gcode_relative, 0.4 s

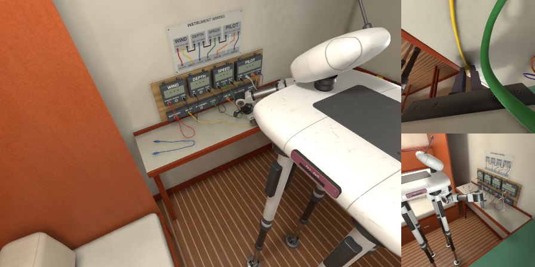R 616 -142 815, -19 -47 -86, 93 -37 0, 12. Base. Camera -185 524 1705, 69 -24 -68, -42 -90 -11

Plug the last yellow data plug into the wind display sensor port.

G91 G1 X4.1 Y8.4 Z48.7 A0.0 B-0.1 C2.6 S0.0
